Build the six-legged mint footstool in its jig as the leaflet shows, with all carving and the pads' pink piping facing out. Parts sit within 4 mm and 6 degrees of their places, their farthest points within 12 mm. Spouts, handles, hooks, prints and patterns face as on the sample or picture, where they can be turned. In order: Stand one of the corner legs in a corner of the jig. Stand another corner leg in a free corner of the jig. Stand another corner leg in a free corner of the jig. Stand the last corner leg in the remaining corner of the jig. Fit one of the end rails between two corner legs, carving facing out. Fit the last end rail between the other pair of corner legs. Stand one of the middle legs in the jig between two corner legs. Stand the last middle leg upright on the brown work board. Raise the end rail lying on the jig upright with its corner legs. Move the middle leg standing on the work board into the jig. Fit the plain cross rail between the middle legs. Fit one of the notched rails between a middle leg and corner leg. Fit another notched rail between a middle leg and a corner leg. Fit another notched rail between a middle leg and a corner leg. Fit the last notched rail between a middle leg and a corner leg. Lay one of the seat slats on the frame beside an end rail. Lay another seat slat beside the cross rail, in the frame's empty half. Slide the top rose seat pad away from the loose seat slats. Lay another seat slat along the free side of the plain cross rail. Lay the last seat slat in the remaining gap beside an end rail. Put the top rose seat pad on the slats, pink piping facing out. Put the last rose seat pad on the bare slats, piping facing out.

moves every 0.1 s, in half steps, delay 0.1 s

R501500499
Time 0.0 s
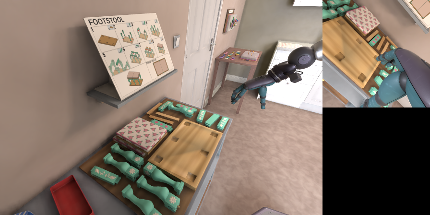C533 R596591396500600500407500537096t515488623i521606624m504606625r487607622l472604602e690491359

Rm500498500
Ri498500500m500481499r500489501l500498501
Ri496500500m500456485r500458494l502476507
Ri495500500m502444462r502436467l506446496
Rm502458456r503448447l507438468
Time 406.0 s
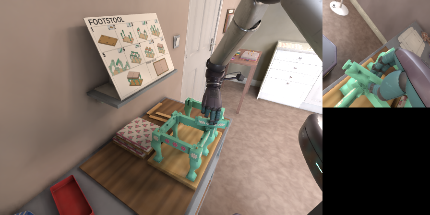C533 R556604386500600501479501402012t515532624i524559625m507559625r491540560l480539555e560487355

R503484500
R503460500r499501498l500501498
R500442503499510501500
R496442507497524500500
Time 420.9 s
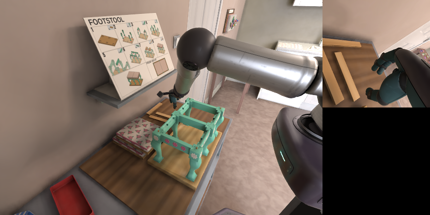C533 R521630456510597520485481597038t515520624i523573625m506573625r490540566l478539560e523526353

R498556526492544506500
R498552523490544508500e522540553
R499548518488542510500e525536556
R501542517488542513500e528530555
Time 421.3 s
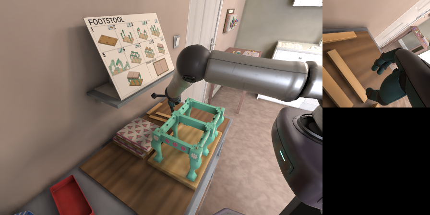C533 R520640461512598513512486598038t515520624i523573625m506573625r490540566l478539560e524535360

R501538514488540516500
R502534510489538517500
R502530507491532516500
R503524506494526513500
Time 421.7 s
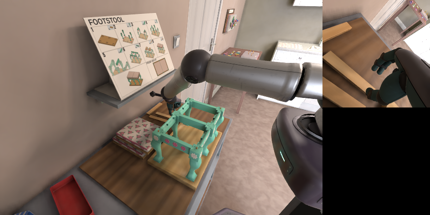C533 R520647463506600504536494593038t515520624i523573625m506573625r490540566l478539560e529540369

R501516501495516509500
hold
R501500499
hold
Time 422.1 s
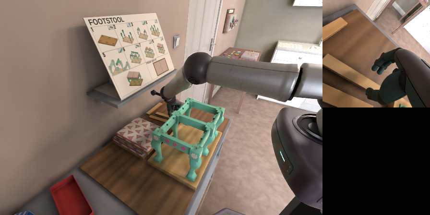C533 R519651464500600500546500589038t515520624i523573625m506573625r490540566l478539560e531543373

hold
hold
R501512499
R501526499
R504538498
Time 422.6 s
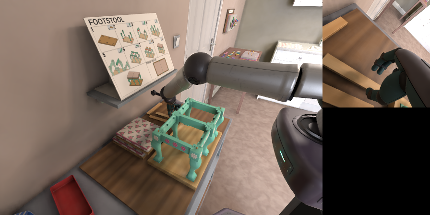C533 R519652464500600500547500588038t515520624i523573625m506573625r490540566l478539560e531543373

R503536500
R501524499
hold
R501502499
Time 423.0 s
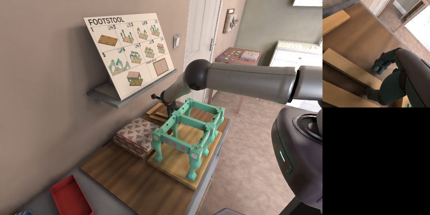C533 R520657464500600500547500588038t515520624i523573625m506573625r490540566l478539560e532549374

Rt500505500i500496500m500496500
hold
Rm500496500
Rt500505500i500497501m500496501
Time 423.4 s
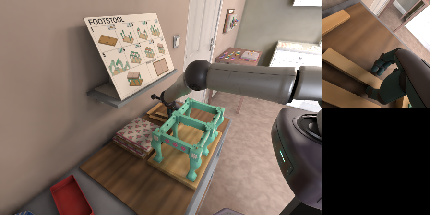C533 R520658464500600500547500588033t515523624i523570625m506570625r490540566l478539560e532549374

Rt500505500i500497501m500496501
Rt500505500i500496500m500495500
Rt500505500i500494500m500494500
Rt499500500i500494500m500499500
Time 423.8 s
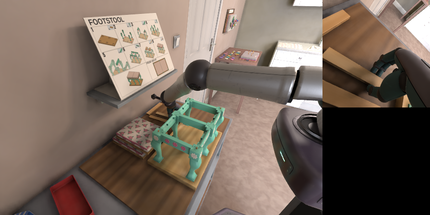C533 R520658464500600500547500588024t515527625i523566626m506566626r490540566l478539560e532549374

Rt500502499i500499499m500498499
Rt500509498i500497499m500496498r500500499l501500499
Rt501516496i499495498m500493497r500500497l501500497
Rt502520495i499492498m499492497
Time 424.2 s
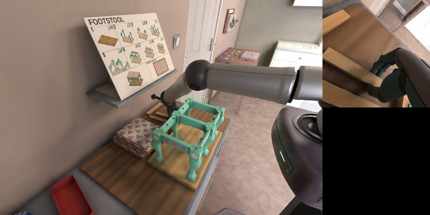C533 R520658464500600500547500588022t515527625i524565625m507565625r490540565l479539559e532549374

Rr500500497l501500497
Ri499491498m499491497r500500497l501500497
Ri499491497
Rt502518494r500500497l500500498
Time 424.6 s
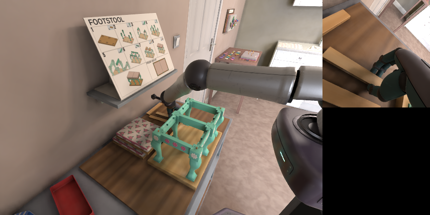C533 R520658464500600500547500588021t515529625i524564626m506565625r490540561l479539555e532549374

Rr500500497l500500498
hold
hold
R501474499501500499500t501510497i499496499m500495498r500501498l500501498
R501450499503498497500t501509498
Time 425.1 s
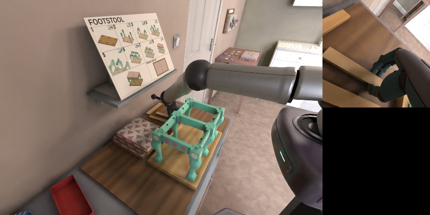C533 R520658464500600500547500588021t515529624i524564625m506564625r491540558l479539553e532549374

R498434493510490495500
R498436487518480492500r499501499l500501499
R495442479524472489500
R495446473526466486500
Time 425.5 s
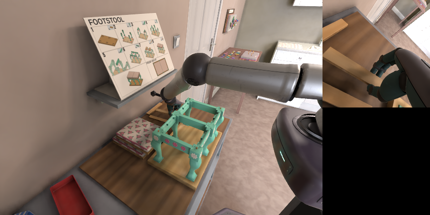C533 R520650463501600503544497590022t515528625i523564625m506564625r491540557l479540551e529542369

R491442468528464487500m500496499r500502500l500501500
R493440464529464486500
R490432455529464486500
R488428448528466487500
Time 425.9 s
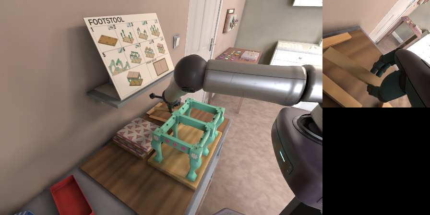C533 R518639459507597521522478595022t515528625i523564625m506564626r490542556l478542551e521541352

R483416438525466488500
R480408427522466488500
R478402417518472489500
R479404410511478491500
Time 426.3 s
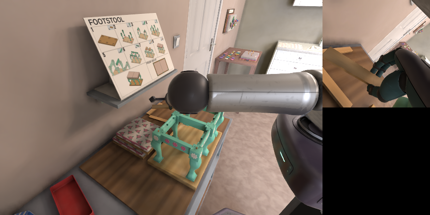C533 R516626450508592537500462593022t515528625i523564625m506565626r490543556l478542551e517543329

R480408406503486494500
R480414403494494497500
R483420397486504501500
R487426393479512502500
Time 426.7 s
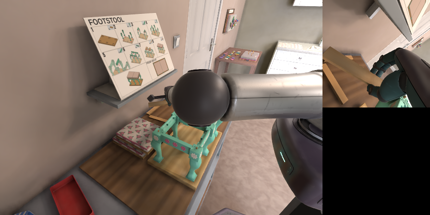C533 R512610434507591542489459591022t515528625i523564625m506565626r490543556l478542551e518532310

R494436394471520506500
R501448395466526507500e559338500
R507460401465530509500
R511470407465530509500
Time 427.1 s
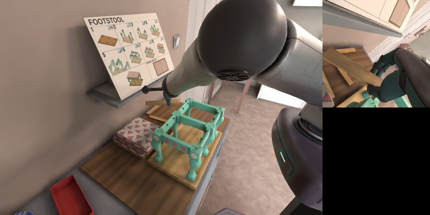C533 R510600417508595530497470595022t515528625i523564625m506565626r490543556l478542551e526506304

R517482413464532510500
R523488418464532510500
R529496421464534510500
R533502422466534510500
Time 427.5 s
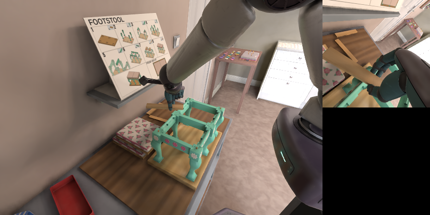C533 R513595399506600507518492598022t515528625i523564625m506565626r490543556l478542551e535488307

R539510422468534511500
R547516421469536510500
R556526421471536511500
R562534421474536511500
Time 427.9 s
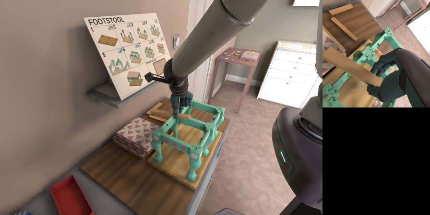C533 R519597385499599487537512592022t515528625i523564625m506565626r490543556l478542551e542479310

R558542434481530509500
R547544451486524506500
R528532472t500510498
hold
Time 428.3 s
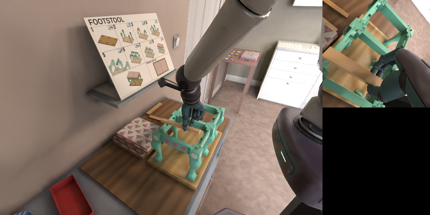C533 R527602373491597477551525582022t515528625i523564625m506565626r490543556l478542551e545476313

hold
R506500500
hold
hold
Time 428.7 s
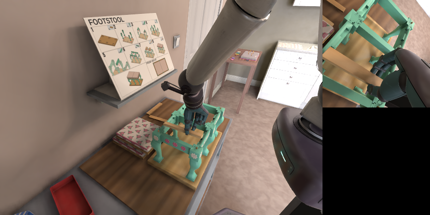C533 R529605371489596475554527580021t515528625i523564625m506565626r490543556l478542551e544476313

hold
R504504504501502501500
R506508505
R507512504
R504514504
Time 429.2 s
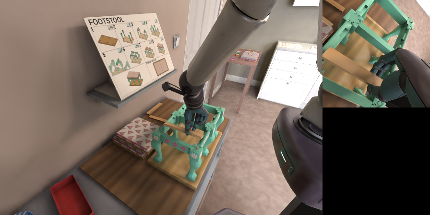C533 R530606371489596475555527579021t515528625i523564625m506565626r490543556l478542551e543476313

R499510504
R495506506
R496504504502500504500
R501506501503500506500
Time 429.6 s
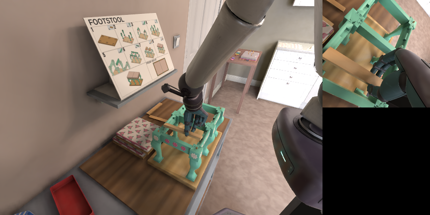C533 R529608372489596475555527579021t515528625i523564625m506565626r490543556l478542551e542478314

R504506501505500507500
R504506501505500507500
R507504504
R510502507503500503500
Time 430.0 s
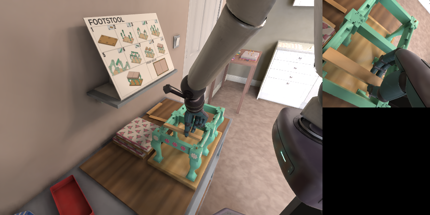C533 R529609372486596477554527580021t515528625i523564625m506565626r490543556l478542551e542478314

R507502504510500495500
R503502500516500488500
R500502494522500485500
R498502493526500483500
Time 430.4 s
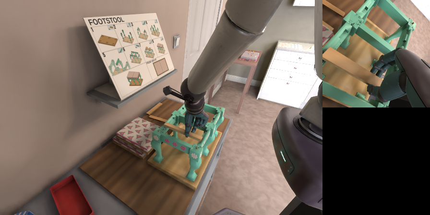C533 R530610372487598482554522581022t515528625i523564625m506565626r490543556l478542551e540481310

R497502494526500483500
R497502494526500483500
R498504496
R500508497
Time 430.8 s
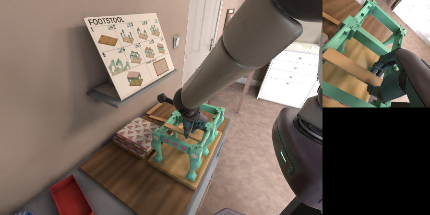C533 R529610372498600499556502583022t515528625i523564625m506565626r490543556l478542551e537490295

R503508500503500497500
R503510500501500499500
hold
hold
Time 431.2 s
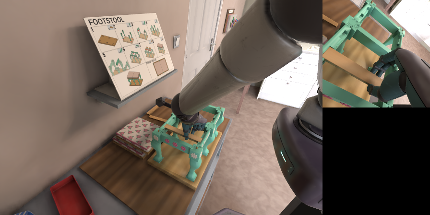C533 R529612371500600501556499583021t515528625i523564625m506565626r490543556l478542551e536495291

hold
Rt500508498i500497499m500496499
Rt500503500i500499500m500499500
Rt500499500i500501500m500501500
Rt500497500i500503500m500503500
Rt500495500i500505500m500505500
R501500501t500492500i500508500m500508500r500499502l500498504
Rt500495500i500505500m500505500r500498506l500499503
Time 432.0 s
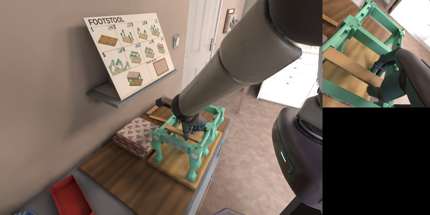C533 R529612371500600501556499583027t515525625i523568625m506568626r490543556l478542551e536495290

Rm500503499r500499504l501498506
Rm500500499r500499503
Rr500500502l500500503
Rl500500502
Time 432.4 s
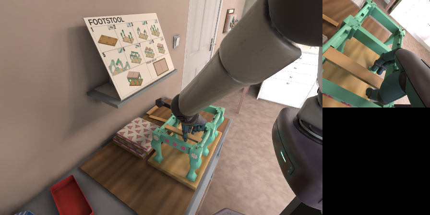C533 R529612371500600501556499583037t515520625i523573625m506573625r490541561l479539557e536495290

Rr500500502l500500502
Rr500500502
Rr500500502
Rr500500502
hold
Rr500499501
R503484500
R503458500
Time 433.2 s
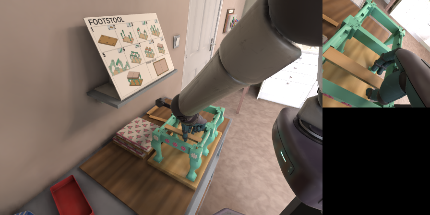C533 R529612371500600501556499583037t515520625i523573625m506573625r490541566l478539559e536495290

R502438504501494501500t500499499i500502500m500502500
R502434510504482501500
R501438523508470500500t500499500
R497446533511462499500
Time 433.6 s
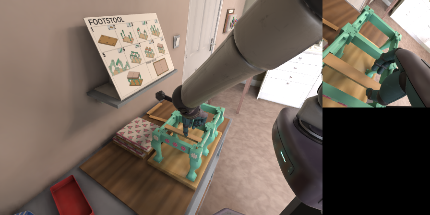C533 R529604372499600502553499585039t515520624i524574625m506574625r490540566l478539559e541489289

R493454543515458498500
R492460550517456496500
R490464556518456495500
R489468563518456492500
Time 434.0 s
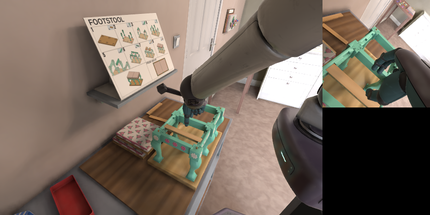C533 R528596377499600508534493594040t515519625i524575625m506575625r490540566l478539559e545486286

R488474570519456491500
R488480576518456489500
R487488583519458488500
R486496590519458485500
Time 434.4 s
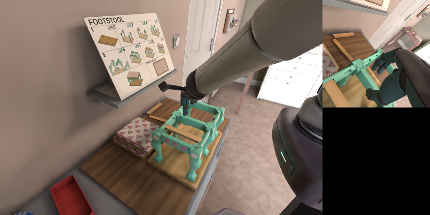C533 R525591388500598519509481598040t515519625i524575625m506575625r490540566l478539559e542489287

R483508598519460485500
R479520609520462484500
R481536616519468485500e422618559
R481550618516474485500e425632567
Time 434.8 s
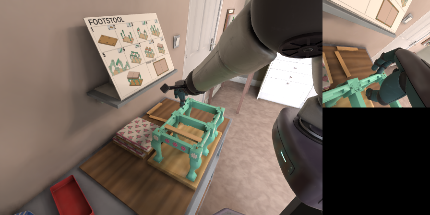C533 R522591407503595531480470593040t515519625i524575625m506575625r490540566l478539559e532500294

R482566614512484487500e437630578
R484578610508494491500
R485592603504506496500
R487600594499518499500
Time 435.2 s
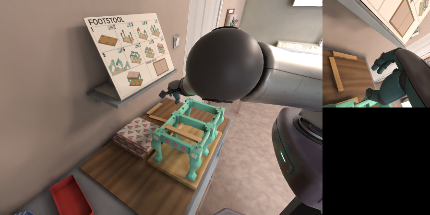C533 R518600424507592539467465588040t515519625i524575625m506575625r490540566l478539559e520521306

R490606583492528503500
R492606571488536508500
R494600560485540511500
R496592548484542512500
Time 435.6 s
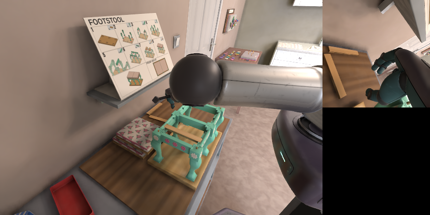C533 R515619441512593535479468592040t515519625i524575625m506575625r490540566l478539559e517532324

R497582538482542514500
R500572530481542515500
R501566523480540516500
R502560518480540516500
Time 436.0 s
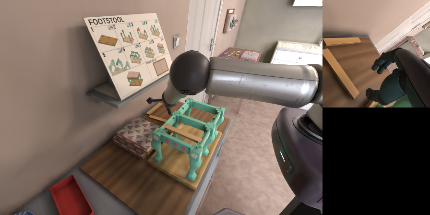C533 R514634448512597522504477597040t515519625i524575625m506575625r490540566l478539559e518534342

R502556515481540518500
R502552513481540518500
R505548510482536516500
R505542507485530513500
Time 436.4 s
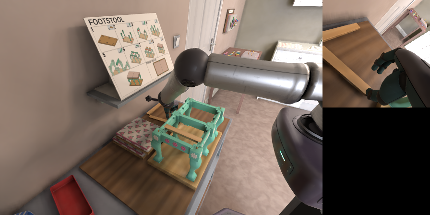C533 R514645450506599508529490595040t515519625i524575625m506575625r490540566l478539559e522536355

R504530504488522510500
hold
hold
R501500499
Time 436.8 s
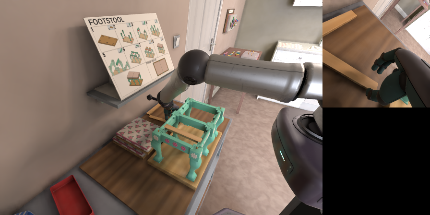C533 R514651451500600500543500590040t515519625i524575625m506575625r490540566l478539559e526539363

hold
hold
R501514499
R500526497
R500536497
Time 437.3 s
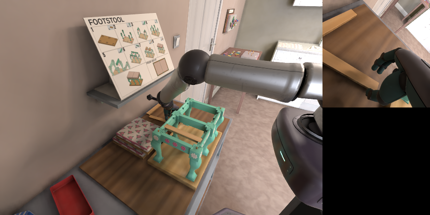C533 R514651451500600500544500590040t515519625i524575625m506575625r490540566l478539559e526539364

R501536499
R501524499
R501512499
hold
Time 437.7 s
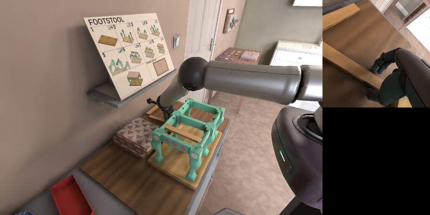C533 R514657451500600500544500590040t515519625i524575625m506575625r490540566l478539559e526545364

Rt501506500i500495500m500495500
hold
hold
R503500500501500499500t500507499i500495500m500495500
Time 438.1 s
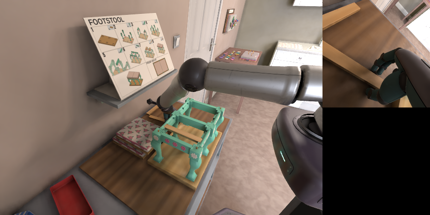C533 R514658451500600500544500590037t515520625i524573626m506572625r490540566l478539559e526545364

Ri500495500m500495500e501502501
Rt500506500i500495500
Rt500505500i500494500m500495500
Rt500505500i500494500m500495500
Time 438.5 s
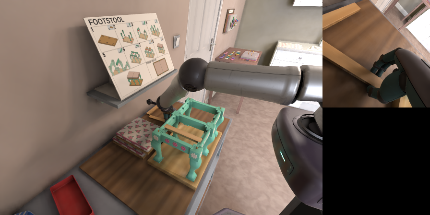C533 R514658451500600500544500590025t515525624i524566626m506566625r490540566l478539559e526545364

Rt500501500i500499500m500495500
Rt501507498i500498499m500499499
R501502499t501514496i499495498m500497498r500501498l501500498
Rt502520494i499491497m500494497r500500497
Rt502520494l501500497
